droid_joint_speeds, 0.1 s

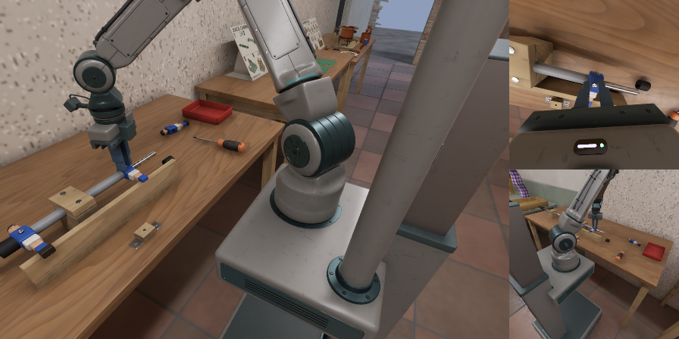R joints 25 35 53 114 -36 49 -153, 497 124 96, 0 1 -100, 35 -94 0, 17. Torso joints 492. Base. Camera -29 470 490, 35 -73 -59, -89 -45 3

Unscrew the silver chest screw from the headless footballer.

[-0.36, -0.23, -0.48, 0.01, 0.42, -0.18, 1.72, 0.85, 0.000, 0.000, 0.000, 0.00]
